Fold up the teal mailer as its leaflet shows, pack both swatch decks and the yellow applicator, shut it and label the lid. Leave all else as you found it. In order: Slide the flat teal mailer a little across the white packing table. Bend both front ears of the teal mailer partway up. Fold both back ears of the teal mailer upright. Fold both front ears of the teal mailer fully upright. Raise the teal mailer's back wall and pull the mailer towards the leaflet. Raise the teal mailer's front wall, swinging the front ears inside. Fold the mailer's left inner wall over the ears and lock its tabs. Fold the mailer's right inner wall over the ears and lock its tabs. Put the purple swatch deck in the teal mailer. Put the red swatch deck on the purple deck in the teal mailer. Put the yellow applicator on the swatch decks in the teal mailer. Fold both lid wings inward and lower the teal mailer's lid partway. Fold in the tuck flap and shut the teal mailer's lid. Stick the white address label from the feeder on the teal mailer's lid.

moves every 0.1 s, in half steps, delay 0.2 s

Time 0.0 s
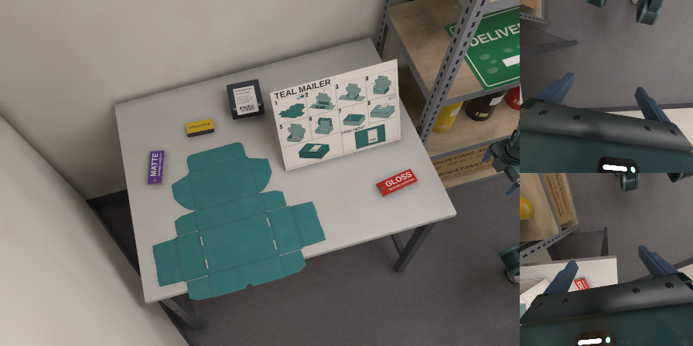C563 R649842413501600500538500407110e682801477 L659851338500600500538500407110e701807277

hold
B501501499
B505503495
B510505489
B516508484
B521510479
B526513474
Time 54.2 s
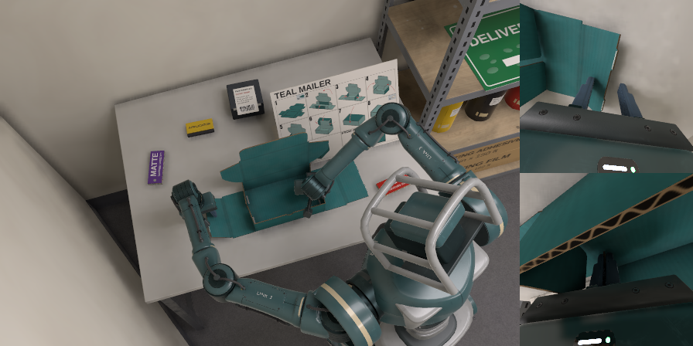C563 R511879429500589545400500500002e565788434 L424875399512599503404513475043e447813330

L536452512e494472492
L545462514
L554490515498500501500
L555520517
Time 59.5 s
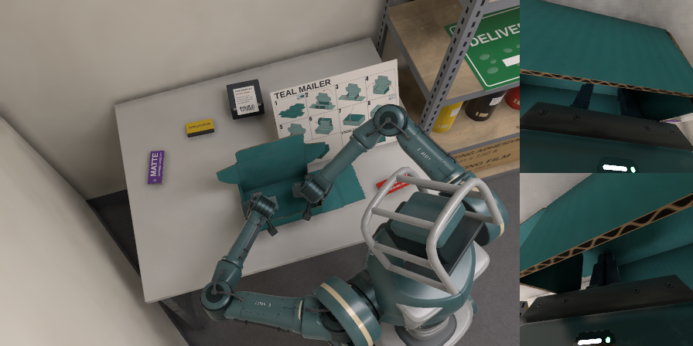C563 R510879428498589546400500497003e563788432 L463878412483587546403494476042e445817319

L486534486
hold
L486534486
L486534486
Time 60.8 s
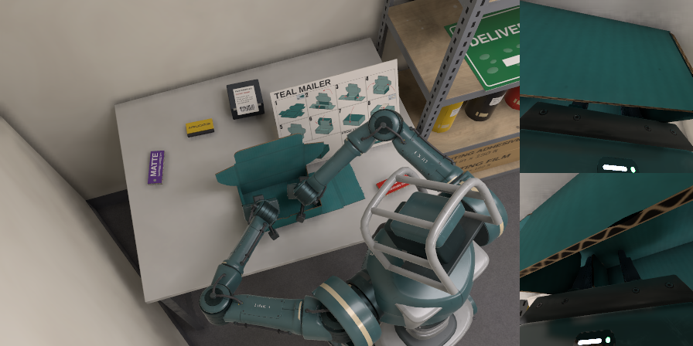C563 R504877426501588548400501499044e559789429 L464877410483587546403494475043e444816317

R500468503477490503500 L506446501488498492500
R498474501470486504500 L500458500486498493500
R500470500470486504500 L496460498485500491500
R507446502473486502500 L480462491478500489500
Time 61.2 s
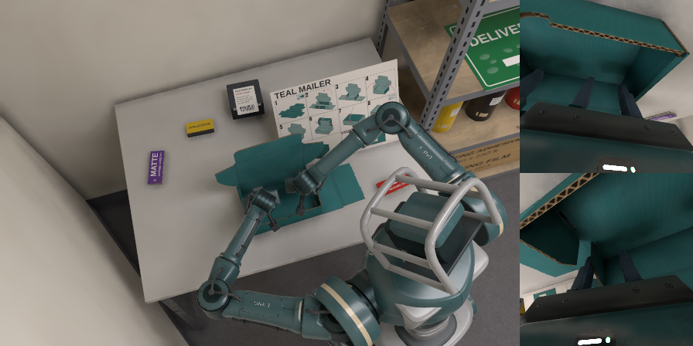C563 R504869426496594534400498492044e567785434 L466865410487592538404498474043e444810320

R517428504477486501500 L460468486471500490500
R546440509477486501500 L449494482468500490500
R577468512476486499500 L449526482468500490500
R594488514477488498500 L466562489468500493500
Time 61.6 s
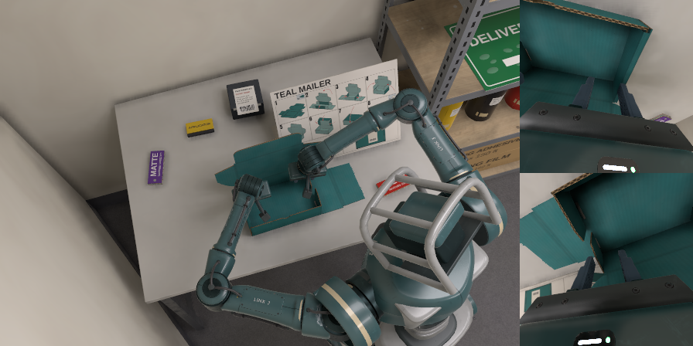C563 R506858427492598518401495484044e576782439 L460859408494597523403500474043e444806323

R597498514480490498500e604504529 L487582497472500494500e516522549
R595512515486492499500 L500560500482500497500
R588522516490494498500
R554518510
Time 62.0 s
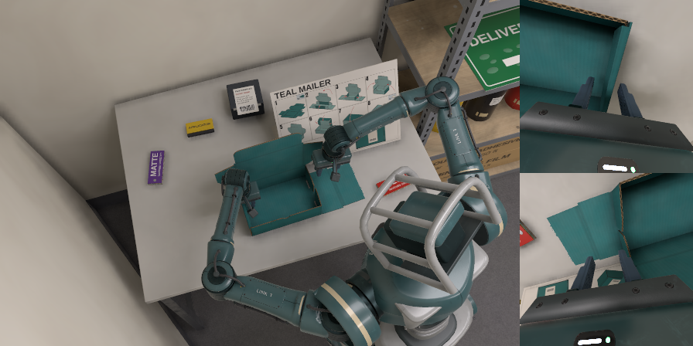C563 R526855429491600501403492476044e598782446 L454872406500600501403501474043e447809330

R519508505
R500502500500500500500
hold
hold
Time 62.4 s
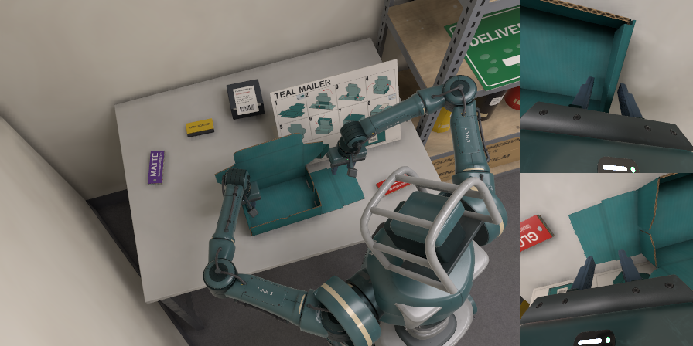C563 R536858431492600498404492474044e610784448 L454872406500600500403500474043e448809332

hold
R500500500
L500500497
hold
hold
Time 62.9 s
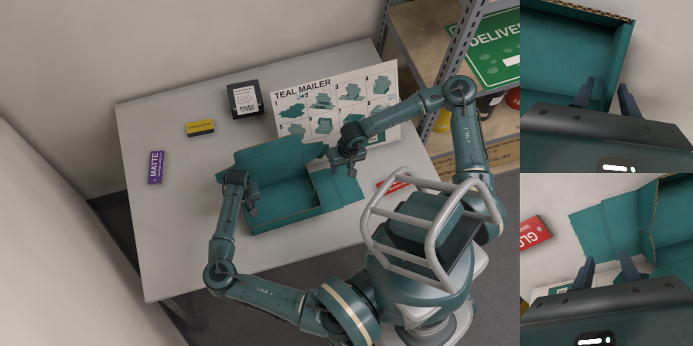C563 R536858431492600498404491474044e610784448 L455872406500600500403500474043e448809332

hold
R524514507500498500500 L501520494500498500465
R546530512 L502538490500496500500
R553540514500498500500 L504534492
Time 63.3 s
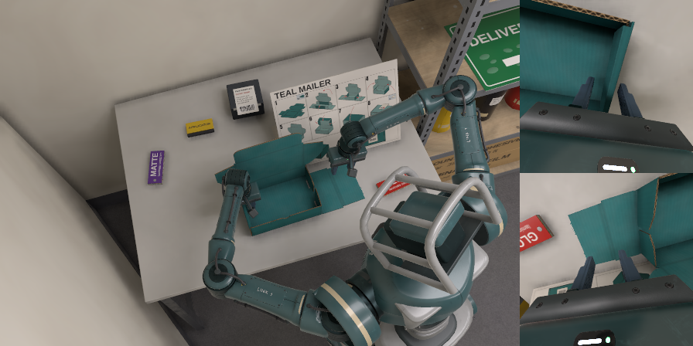C563 R538859431492600498404492474044e612785448 L455874405500600500404500474040e447810331

R544544513500496500500 L500524497
R532552507 L499528498
R518556503e504520502 L500534500
R508538501 L502530499
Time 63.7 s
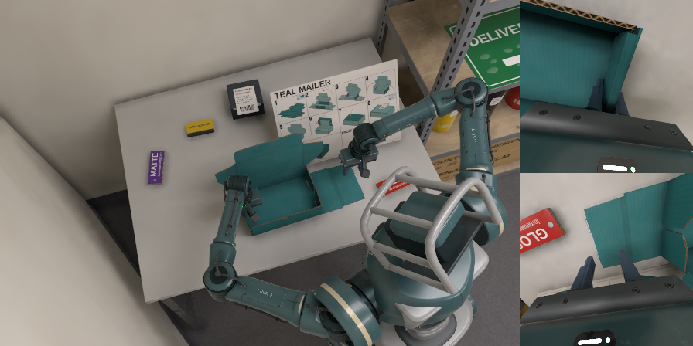C563 R547868434491600498404491472044e621790449 L455880404500600500404500472010e448813331

L502524499
hold
hold
R493526501
R489548499
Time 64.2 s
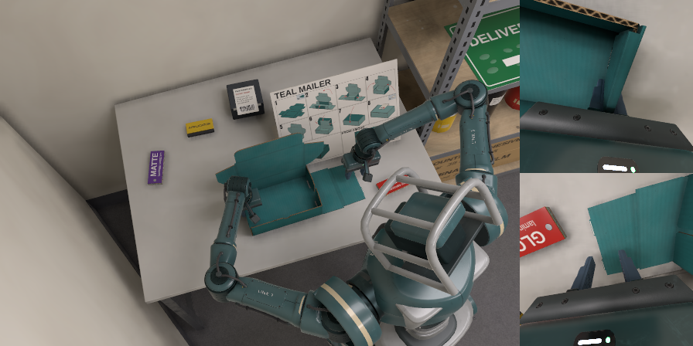C563 R548873433491600498404491472044e620791449 L455880404500600501404500472009e448814331

R487542497499502498500
R486520499
R485508497
R479504497 L502524499
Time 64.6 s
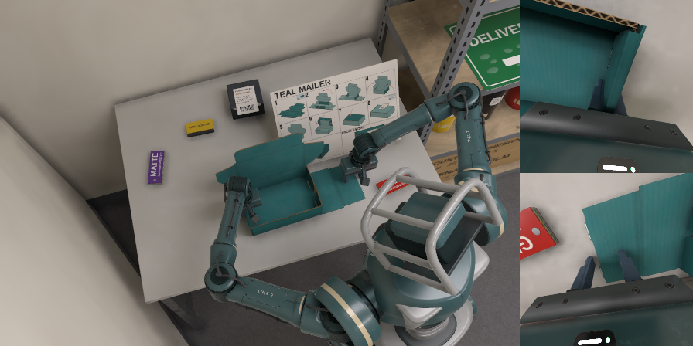C563 R547880433492600497404492473044e617795450 L455880404500600501404500472009e448814331

R479496497
R486486499
R483472498499500506500
R479462497498498507500
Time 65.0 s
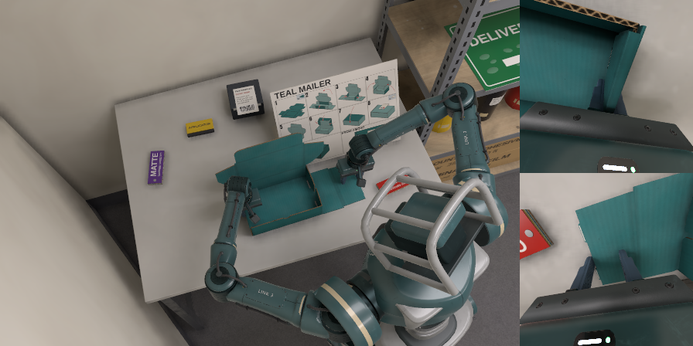C563 R545879433494600498404493473045e614794450 L455880404500600501404500472009e448814331

R474456493498498510500
R468456493498500510500
R458458490
R451462488e469478497
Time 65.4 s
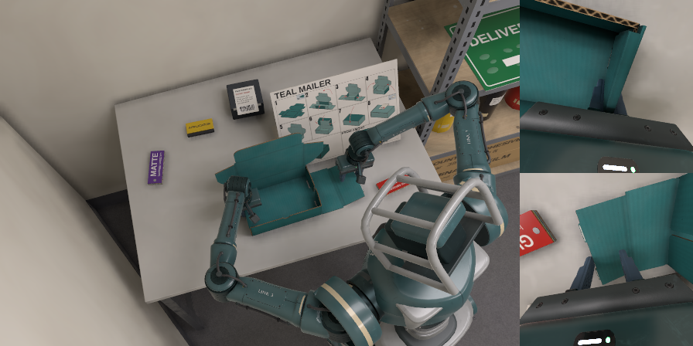C563 R543873432492600497404491472046e615792450 L454880404500600500404500472009e448814331

R445472486
R440482484
R438494484
R445500486
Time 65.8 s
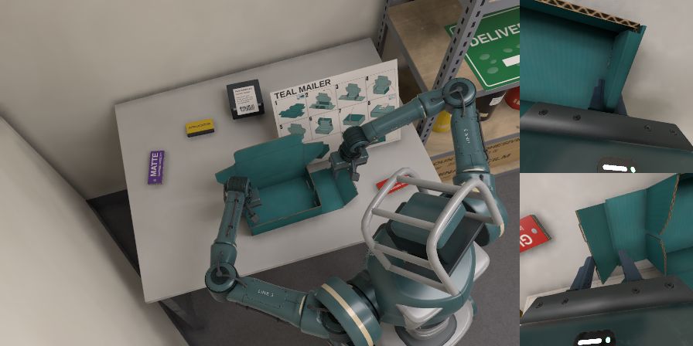C563 R535863430491600497404490473045e607787449 L454880404500600500404500472009e448814331

R479490496
R523482509
R562496522
R582530528e586512504
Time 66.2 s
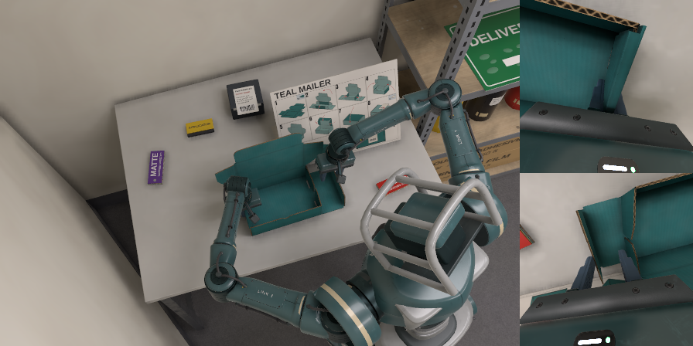C563 R527861427490599497404490472044e601787448 L454880404500600501404500472009e448814331

R578564526e575528503
R562582519e554536502
R524570507e510530502
R490544498
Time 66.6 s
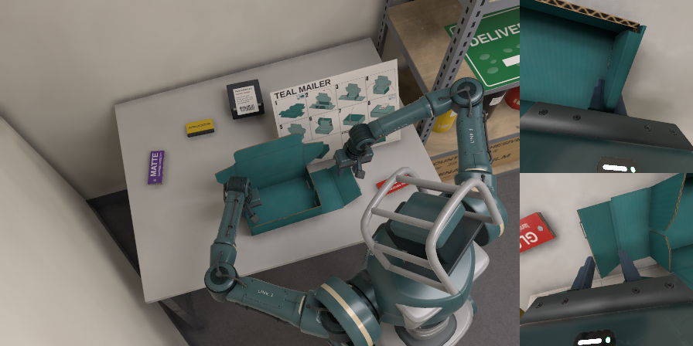C563 R544868433488599496405488473044e620791449 L454880404500600501404500472009e448813331

R471500493
R465464492
R458452490
R451462488
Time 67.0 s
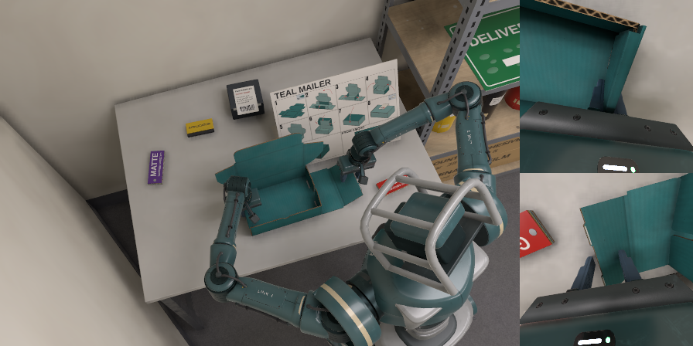C563 R542873432489599497405488473044e615792450 L454880404500600501404500472009e448814331

R445490486499500498500
R443520484500500497500
R459556487501500494500
R478576495e451530497
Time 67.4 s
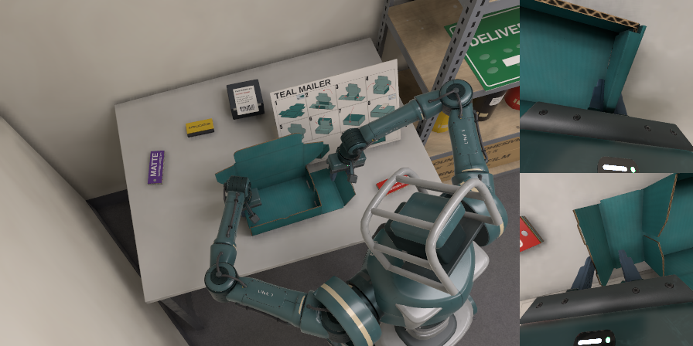C563 R534867430489599497405489473044e608790449 L454880404500600501404500472009e448814331

R492556499e479520499
hold
hold
hold
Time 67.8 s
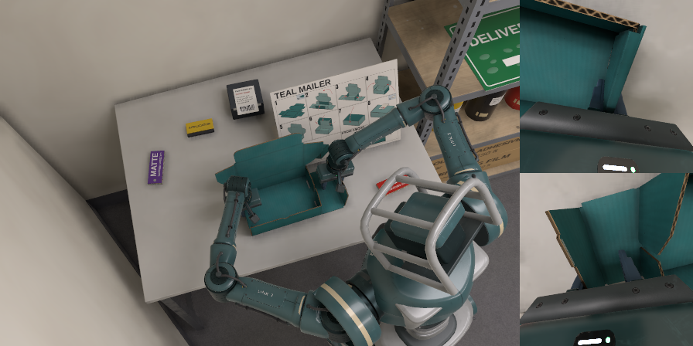C563 R528879428492600497404491472044e598795449 L454880404500600501404500472009e448813331

R498502501
R498502501502500499500
R492508499
R483510498
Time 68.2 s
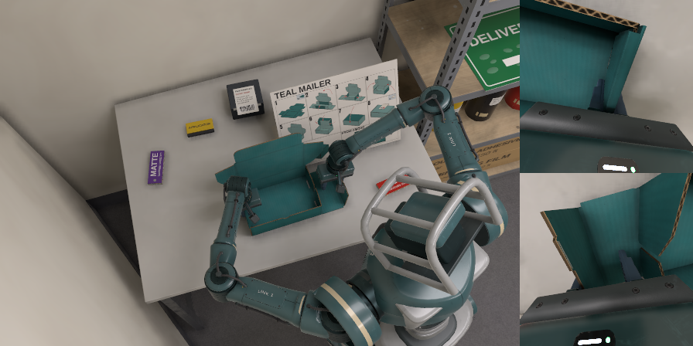C563 R528879428491600497404491473044e598795449 L454880404500600501404500472009e448813331

R483496498
R480482498
R476470496
R473464496
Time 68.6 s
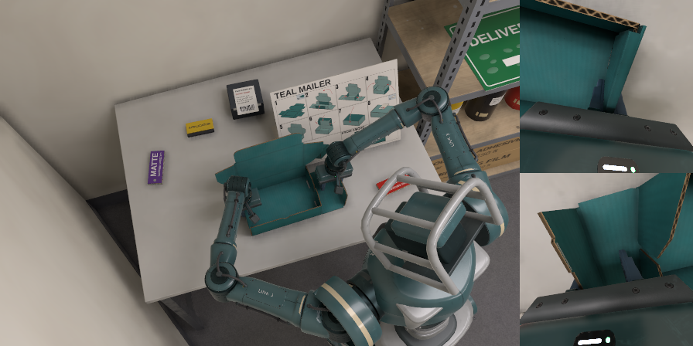C563 R527879428494600498404493473046e596795448 L454880404500600500404500472009e448813331

R469464494
R467464494
R461466490
R458470490
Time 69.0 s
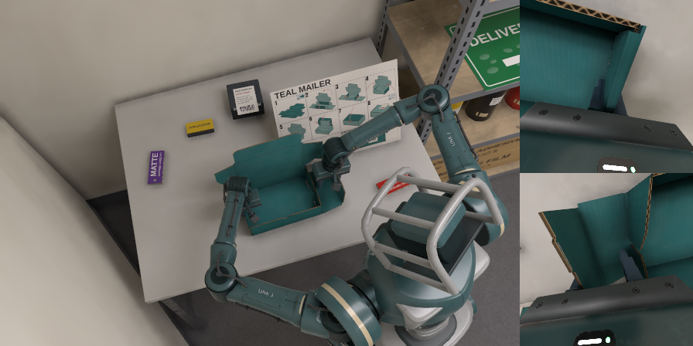C563 R525871427495600498404494473046e595792448 L454880404499600500404499471009e448813331

R457472489
R457470489
R450458486498500501500
R440450484500500497500
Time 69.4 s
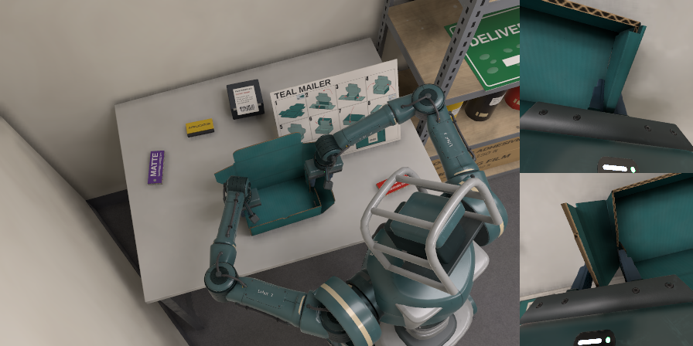C563 R516863425493600498404492472044e589789446 L454880404499600500404500471009e448813331

R426460483506500495500
R420484481512500495500
R432514483515500496500e421496454
R451538488516500497500e437506461
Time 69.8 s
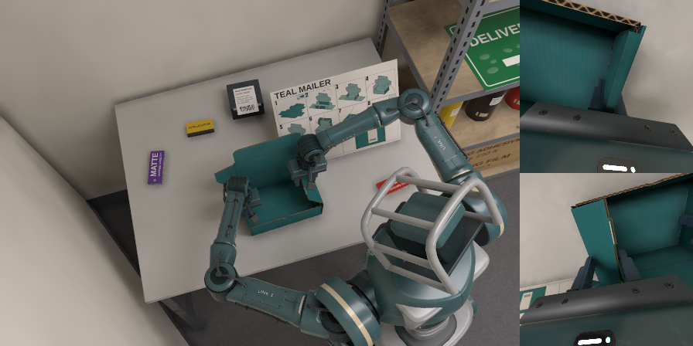C563 R504855421495600501404496472044e579786441 L454880404500600500404500471009e448813331

R473548496517500499500
R490546500513500500500
R497530503508500501500
hold
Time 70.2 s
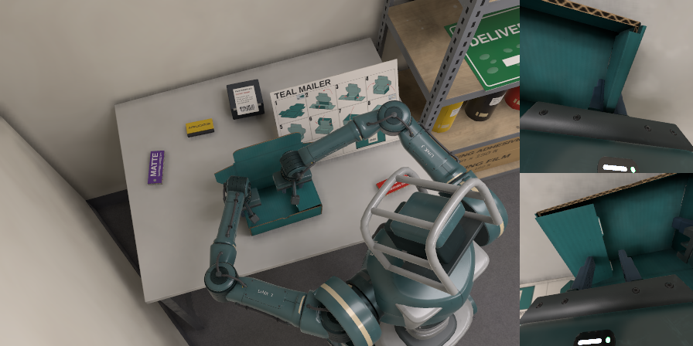C563 R495862419498599513404502472044e565787433 L454880404500600500404500471009e448813331

hold
hold
R500504503
R503518503502500499500
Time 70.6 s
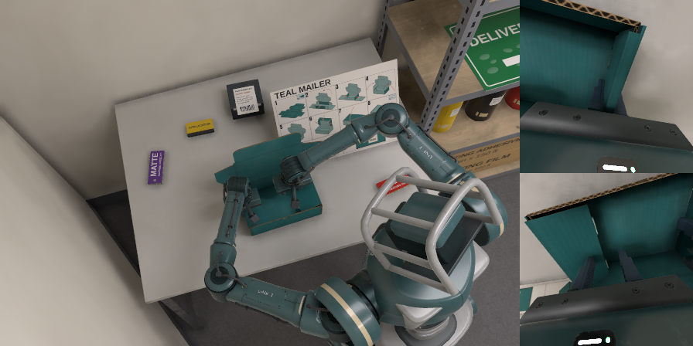C563 R495865419498599516404502472044e563788432 L454880404500600500404500471009e448813331

R507542505509500498500
R511562507510500497500
R518572506
R523556509
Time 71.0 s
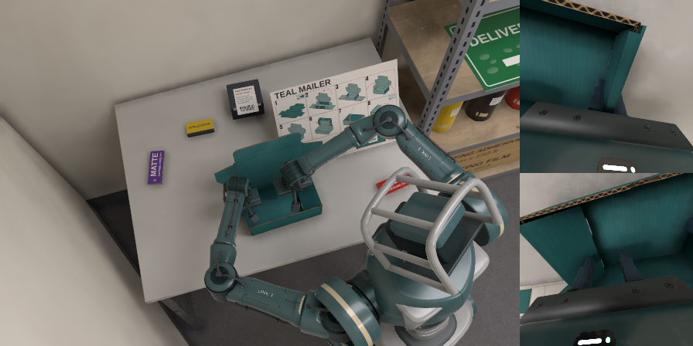C563 R496870420499598520404505472044e562789432 L454880404500600500404500471009e448813331

R533532512
R537510514
R538498515
R535492515
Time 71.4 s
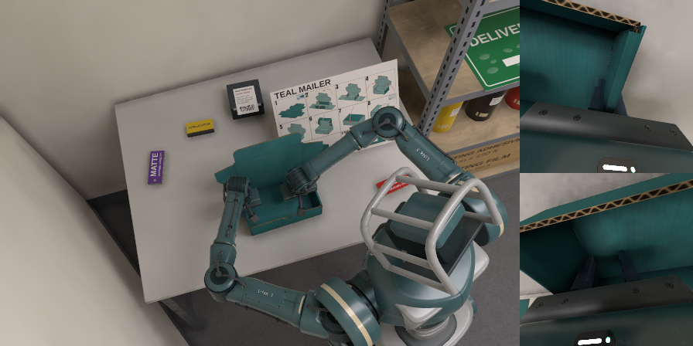C563 R501879421499598521404505472042e563793433 L454880405500600501404500472009e448813331

R533488515
R529494513507500499500
R523502512517500502500
R517510512525500503500
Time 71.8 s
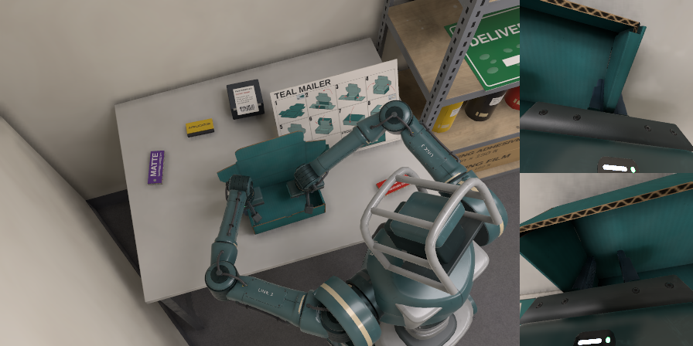C563 R506877422497598521404504472040e568791436 L457880406502600501404502473010e448814332

R516512510532500505500
R514514507532500505500
R511516504531500506500e471492474
R511522504525502505500
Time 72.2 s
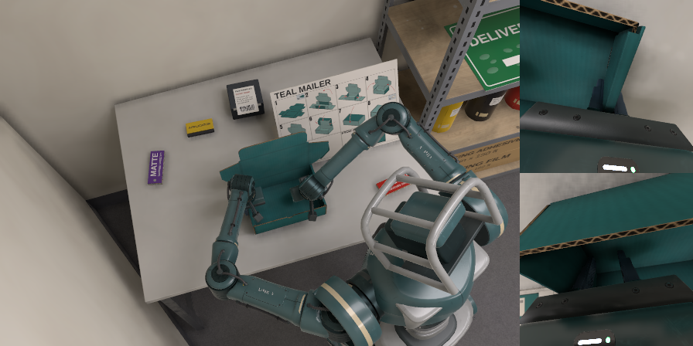C563 R506878423492592538404504471040e565789434 L458880406500600501404500474010e448814332

R512532498517502504500
R513534497
R516534497508502504500
R516534497
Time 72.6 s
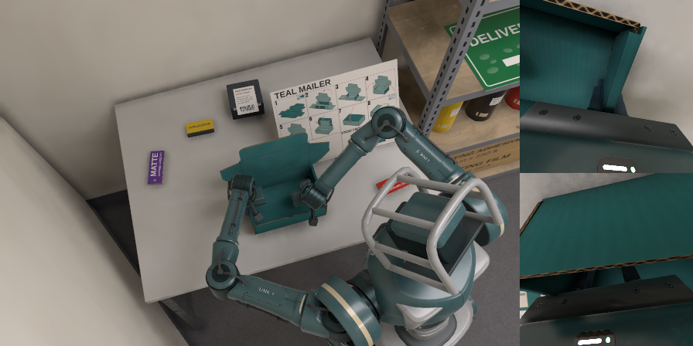C563 R506878424491587549404506471042e561787430 L458880406500600501404500474010e448814332

hold
hold
R511518491502506506500 L492512494497500500500
R513504487498510504500 L504502499497504500500
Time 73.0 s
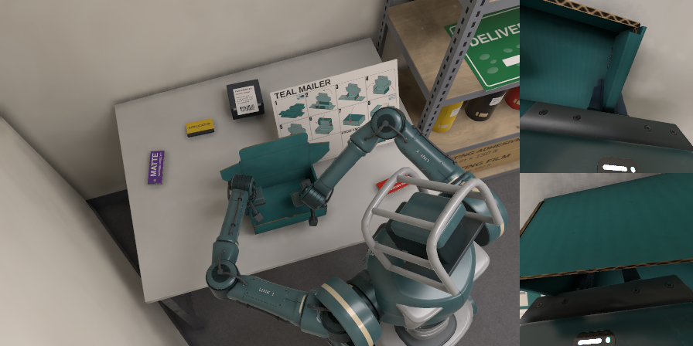C563 R506878424492587549405508471042e561787430 L458880406500600501404500474010e448814332

R521500494501512504500 L516500507499506498500
R534500501505514506500 L531500516502508499500
R555502504505518506500 L547500526502514499500e514496533
R571502504504520502500 L561500533500518500500e520494543
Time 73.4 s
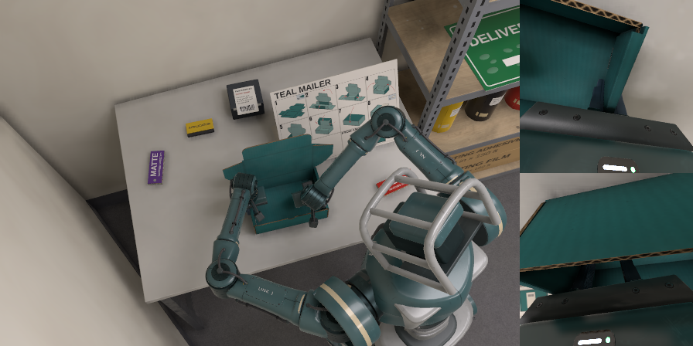C563 R510878422495588547403507478043e563787431 L461880407500600500402500479010e449814334

R579504505503522500500 L569500540500520500500
R581504504501524502500 L571500540500522500500
R578504503501524502500 L570502538500520500500
R571504504503522500500 L565502535500518500500
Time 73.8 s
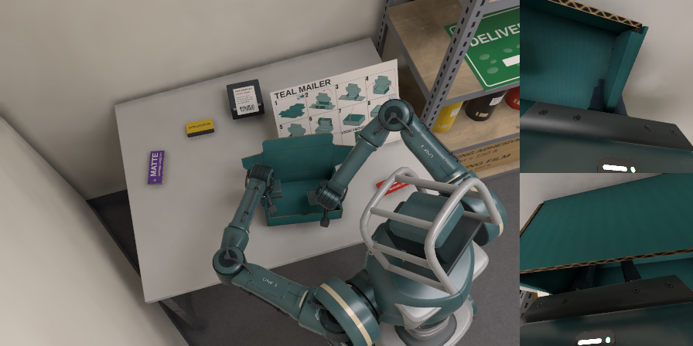C563 R526877422502588547400506493043e569784435 L475880415500600500400500494009e454814344

R555504504503516500500 L550502526502514499500
R535504502503510503500 L532500517502510499500
R518504500 L516500510
L505500503500502500500
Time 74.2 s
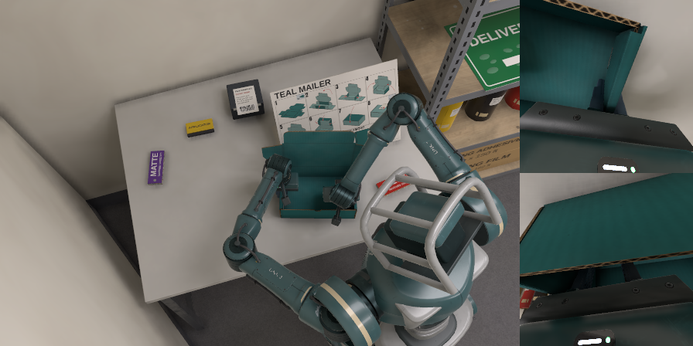C563 R537877422508588547400506505044e574783438 L486880421500600500400500505009e460815352

R504504502
hold
L500502500500500500535
R497506497503502500500 L498500501
R492504494503504500500 L500498500
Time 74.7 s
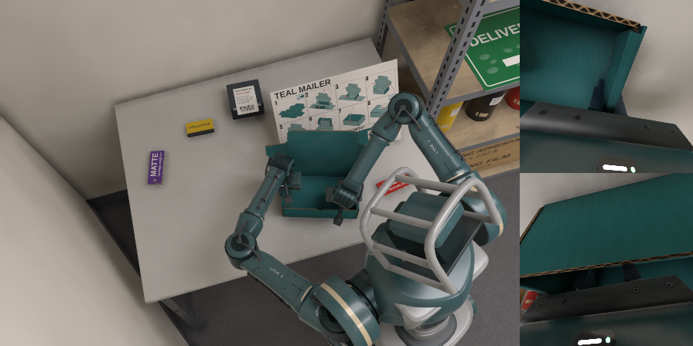C563 R538877422508588547400506506043e574783438 L487880421500600500400500506009e460815352

R485480494494504502500 L500490500
R482450497481502505500 L500480500
R489430496475500507500e561456517 L504450499e494470499
R500428490474500509500e567458515 L506424495500502500500e492456499
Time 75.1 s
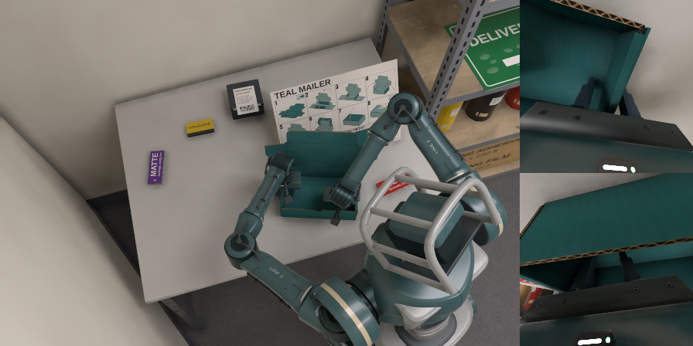C563 R535873421509591541400506508044e577781439 L487878421500600500400500506044e460814352

R504428483474502509500 L505404496e492448496
R507430484475502507500 L496404493
R505428491485500504500 L463432471
R502434496 L429470445
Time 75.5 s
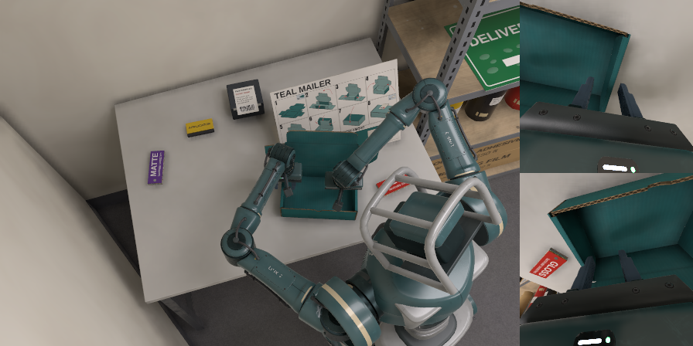C563 R536857418503597523400501508044e591774442 L487859421500600501400500507044e458804351

R499460498 L412490430
R498488501 L410492429
R501500502 L412490430e463494417
L413488432e471490418
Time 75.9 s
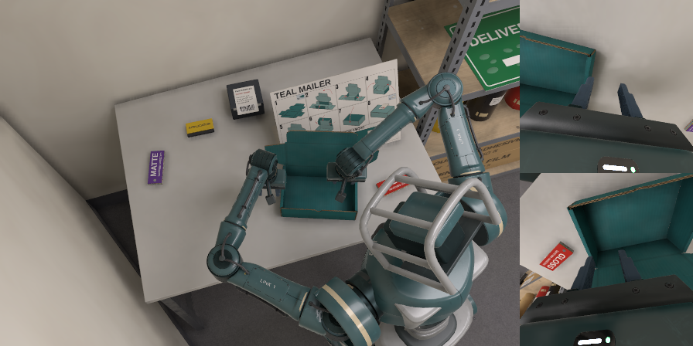C563 R536848417502598521400500507044e595770442 L470854407500600500400500507044e448802335

L413488432e477492418
L412490430e482496421
L413490432e488496425
L413488432
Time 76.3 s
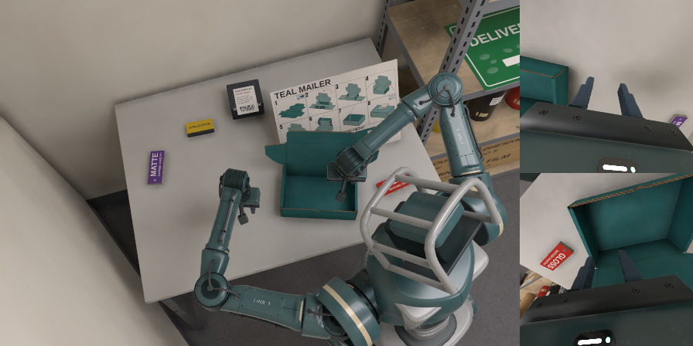C563 R536848417502598521400501507044e595770442 L454852394500600501400500507044e444801322

L412488430
L412490430
L411490433
L417490436
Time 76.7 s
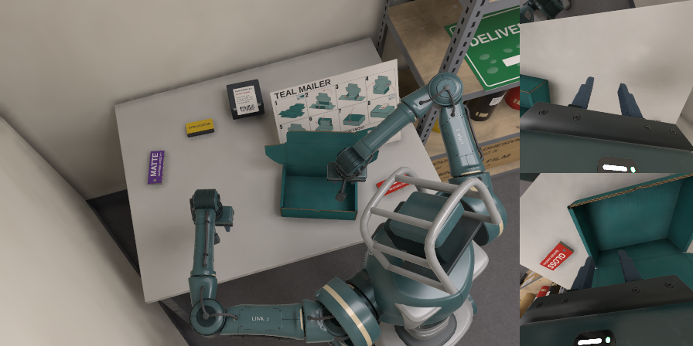C563 R536848417502598521400501507044e595770442 L433849377501600500400501507044e442801303

L449494459
hold
hold
hold
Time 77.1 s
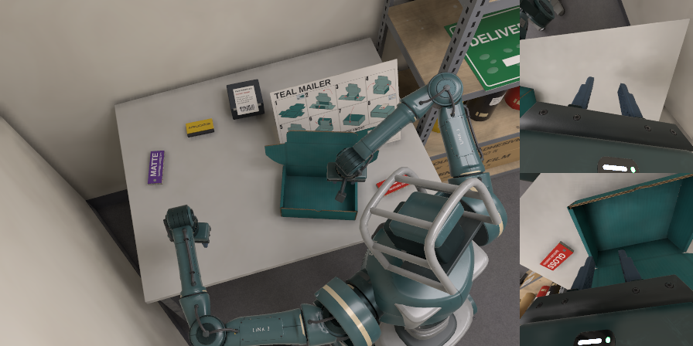C563 R536848417502598521400501507044e595770442 L421848368501600500400501507044e442801296

hold
L500500500
B500501498
B500504493
B499508486
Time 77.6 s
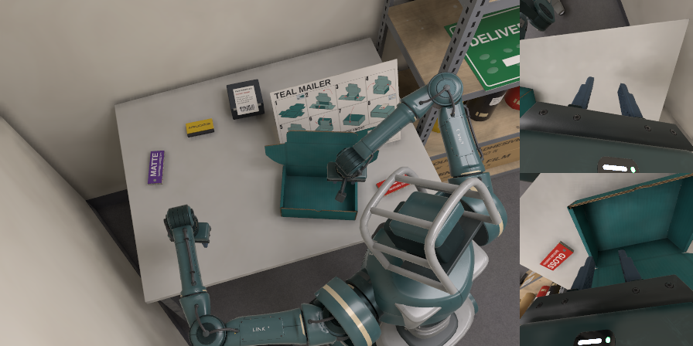C563 R536848417502598521400501507044e595770442 L421848368500600500400500507044e442801296

B499512478
B500517470
B500521464
B500525457
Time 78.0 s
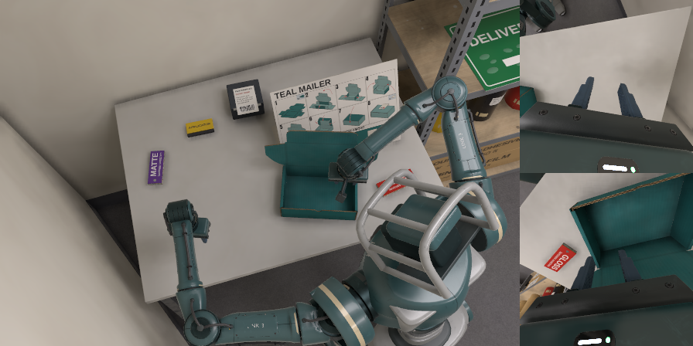C563 R538848416503598521401501512044e597770439 L421848373500600500401500512044e439801299

B500528451
B500530446
B500533442
B501535438
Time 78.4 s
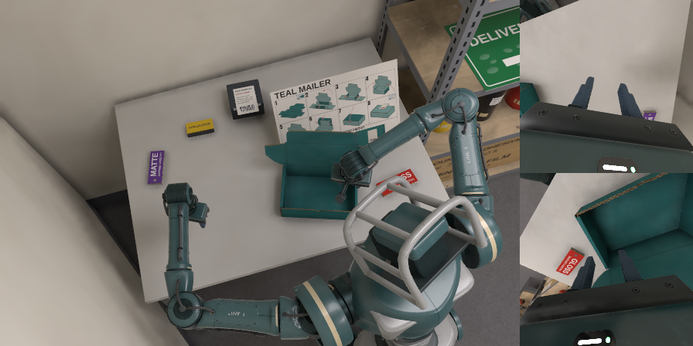C563 R541848414506598520403500526044e603770429 L419848387500600500403500525044e428801311

B501537435
B501537434
B501538433
B501538433
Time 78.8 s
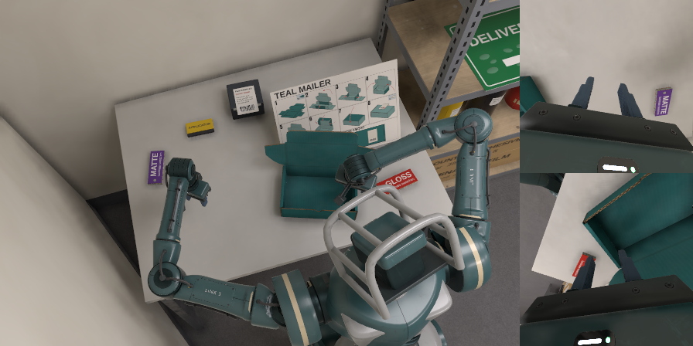C563 R545848410509598518410501543044e608770413 L420848406500600500410500543044e415801329

B500538433
B500536436
B501535438
B501533442
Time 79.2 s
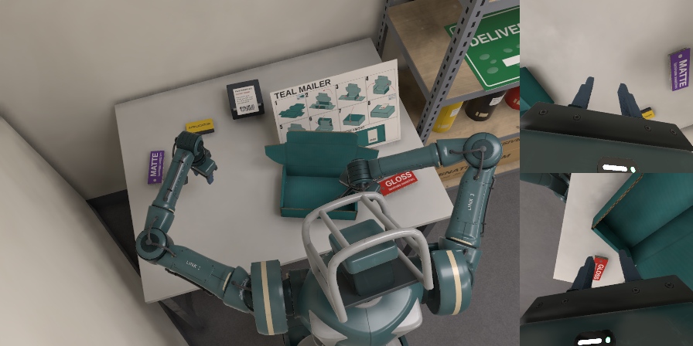C563 R548848405513598516420501561044e611770395 L425848426500600500420501560044e404801352

B500530446
B500527451
B500525456
B500521463
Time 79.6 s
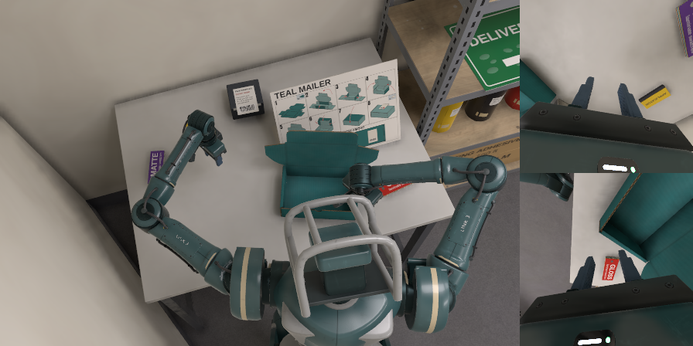C563 R550848400516598514432501573044e610770380 L432848442500600500432501573044e399801373

B500517470
B500513477
B500509484
B500505492
